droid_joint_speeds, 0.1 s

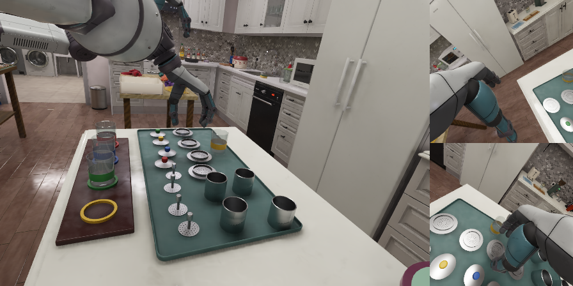R joints 129 41 -105 102 62 -66 71, 824 -131 127, -1 0 -100, 100 -4 -1, 69, tips 21 13 154, 30 102 155, 6 103 155. L joints 106 31 -38 94 49 -109 36, 819 189 384, 0 0 -100, -100 0 0, 119, tips 22 14 152, 30 -130 154, 6 -130 154. Torso joints 431. Camera 607 -798 353, 39 83 -39, 92 -38 11

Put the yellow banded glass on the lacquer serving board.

[-0.16, -0.32, 0.04, -0.74, 0.14, 0.22, -0.37, 0.42, 0.000, 0.000, 0.000, 0.000, 0.000, 0.000, 0.000, 0.000, 0.000, -0.05, 0.01, -0.01, 0.00, -0.01, 0.03, 0.00, 0.00, 0.000, 0.000, 0.000, 0.000, 0.000, 0.000, 0.000, 0.000, 0.000, 0.016]
